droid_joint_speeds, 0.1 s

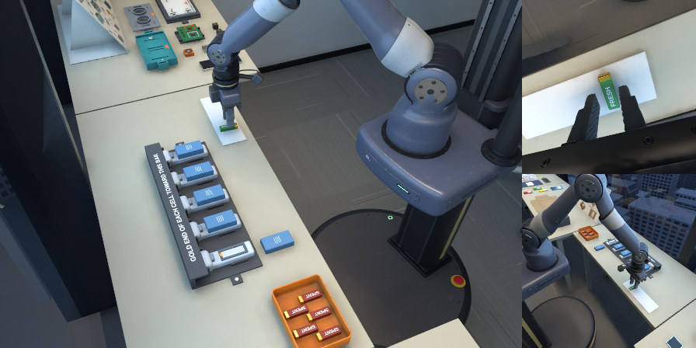R joints 54 56 81 0 43 142, 352 -395 39, 0 0 -100, 27 96 0, 27. Torso joints 530. Base. Camera 863 532 933, -38 -57 -73, -83 55 0

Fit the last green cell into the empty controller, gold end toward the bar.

[-0.01, 0.09, -0.02, 0.00, -0.07, 0.01, 0.75, 0.000, 0.000, 0.000, 0.00]
